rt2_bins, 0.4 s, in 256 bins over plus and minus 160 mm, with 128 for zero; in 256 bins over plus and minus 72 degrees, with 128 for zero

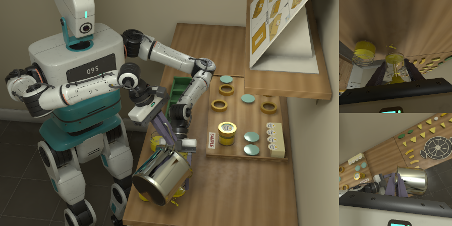R 609 13 321, 31 33 -89, 25 -93 -26, 6. L 596 42 81, 52 -47 -71, 67 74 0, 65. Base. Camera 1497 -656 1290, -63 47 -61, 61 80 -1

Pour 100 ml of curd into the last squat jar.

0 128 129 128 127 128 128 255 128 128 128 128 128 128 145 128 128 128
